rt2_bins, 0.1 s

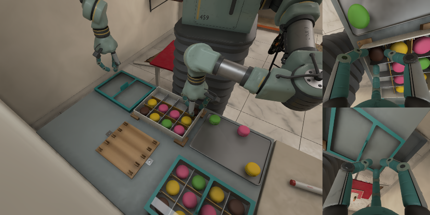R 318 -386 119, 0 0 -100, -23 -97 0, 21, tips 0 -19 147, 16 9 146, -16 9 147. L 349 15 46, -5 6 -100, 100 6 -4, 44, tips 0 29 147, 26 -15 147, -27 -15 147. Base. Camera 801 77 553, -60 -28 -75, -40 92 -2

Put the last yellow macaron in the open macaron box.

0 128 128 128 128 128 128 216 128 128 128 128 128 128 128 128 128 130 131 135 128 128 128 176 128 128 128 128 128 128 128 128 128 128 128 128
